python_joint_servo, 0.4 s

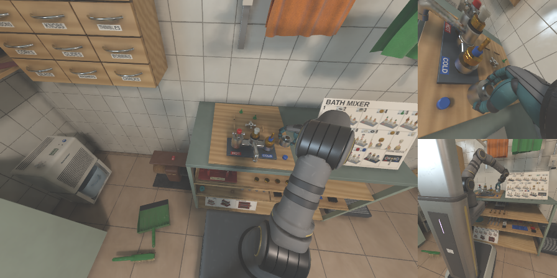R joints 13 37 -27 87 59 68 -109, 508 -161 838, 0 0 -100, 68 73 0, 45, tips 13 10 104, 18 68 105, 3 68 105. Torso joints 438. Base. Camera 16 165 1405, 63 6 -77, 9 -100 0
arm.servo_j([0.218, 0.641, -0.477, 1.520, 1.026, 1.181, -1.907])
arm.gripper.move(0.045)
arm.move_thumb(0.013, 0.010, 0.104)
arm.move_index(0.018, 0.068, 0.105)
arm.move_middle(0.003, 0.068, 0.105)
torso.move(0.438)
base.move(0.000, 0.000, 0.000)

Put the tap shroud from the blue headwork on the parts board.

arm.servo_j([0.255, 0.717, -0.441, 1.527, 1.070, 1.127, -1.985])
arm.gripper.move(0.031)
arm.move_thumb(0.014, 0.027, 0.102)
arm.move_index(0.018, 0.057, 0.104)
arm.move_middle(0.004, 0.062, 0.104)
